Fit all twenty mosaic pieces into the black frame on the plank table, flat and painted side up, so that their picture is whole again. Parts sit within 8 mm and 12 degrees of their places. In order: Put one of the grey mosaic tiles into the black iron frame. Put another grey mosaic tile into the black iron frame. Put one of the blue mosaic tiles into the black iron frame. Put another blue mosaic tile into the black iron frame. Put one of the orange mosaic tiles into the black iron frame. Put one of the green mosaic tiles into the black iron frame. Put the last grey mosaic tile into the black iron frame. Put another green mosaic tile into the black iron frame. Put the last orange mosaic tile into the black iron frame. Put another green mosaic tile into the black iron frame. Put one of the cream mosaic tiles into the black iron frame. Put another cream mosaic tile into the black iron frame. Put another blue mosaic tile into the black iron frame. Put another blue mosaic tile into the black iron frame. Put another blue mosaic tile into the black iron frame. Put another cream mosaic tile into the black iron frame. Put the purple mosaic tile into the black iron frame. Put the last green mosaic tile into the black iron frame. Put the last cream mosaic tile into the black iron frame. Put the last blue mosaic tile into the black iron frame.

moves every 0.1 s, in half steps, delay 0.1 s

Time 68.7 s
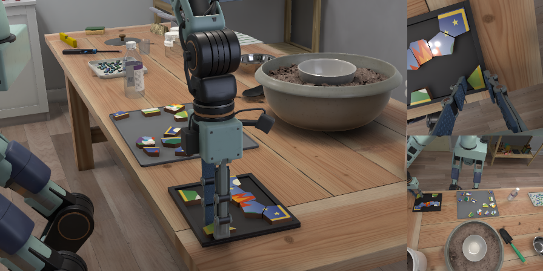C521 R502617459500600500531500405039e470490519

R497478520500494500500
R496482542500488500518
R490486567500480500500
R487486589500472500500
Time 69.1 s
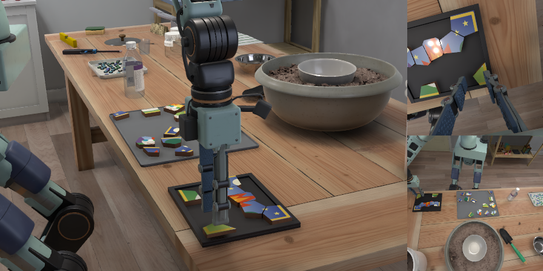C521 R501612466500600500538500407041e468483525

R486486609501468502500e481454566
R485488618501464502500e479458571
R484492622501464502500e475460568
R484494622500464500500e472462565
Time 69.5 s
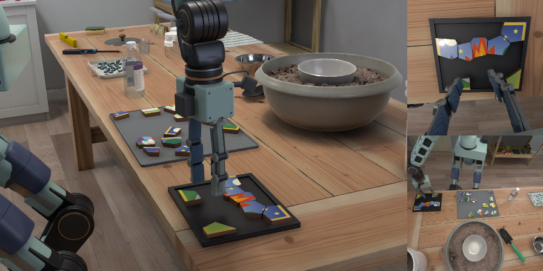C521 R497610489500600500560500420057e463473539

R485494620500464500500
R485494618503464501500
R485496620503464501500
R483498621501464502500
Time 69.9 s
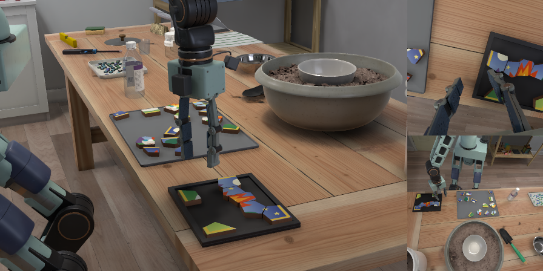C521 R494608516501600500579500439057e456466552

R483500621501466502500
R484500622500464500500
R485502620500464500500
R483502621501464502500
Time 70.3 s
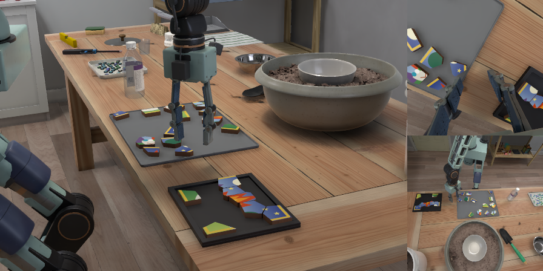C521 R490608542501600499593499462057e449463566

R484502622503464501500
R485504620502464499500
R484506622502464499500
R485508620500464500500
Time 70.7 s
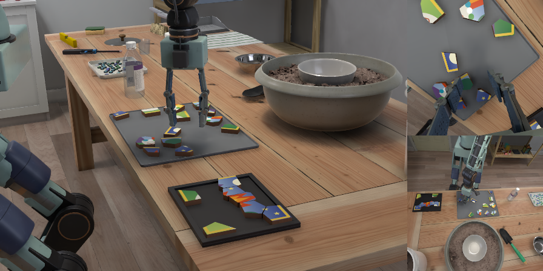C521 R487609568500600500599500489057e441464578

R485510618500464500500
R484512612500468500500
R487514600502472499500
R491514575502478499500
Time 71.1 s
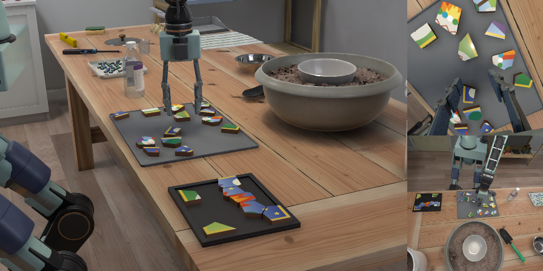C521 R483611593500600499599500514057e435469590

R494514549503484501500
R497512527
R499506509500498500500
hold
